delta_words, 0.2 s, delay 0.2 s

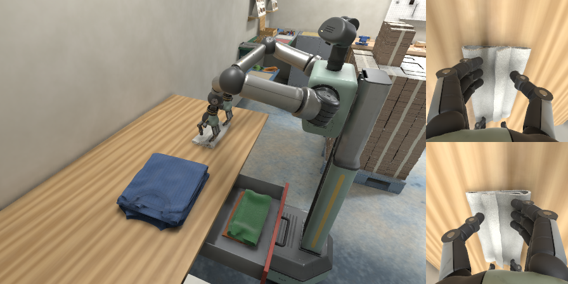R 72 724 1334, -16 98 8, 89 18 -41, 48, tips 0 -33 145, 23 33 147, 0 33 147, -23 33 147. L -10 724 1153, -16 98 8, -89 -18 42, 49, tips 0 33 145, 23 -33 147, 0 -33 147, -23 -33 147. Base. Camera 1635, 2 55 83, 100 -3 0

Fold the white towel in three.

R right 1 down 3 near 5 tipaway 1 tipleft 1 close 12t500506500i500493500m500493500r500493500 L right 5 down 4 away 3 tipleft 1 close 12t500494500i500507500m500507500r500508500 B500500500
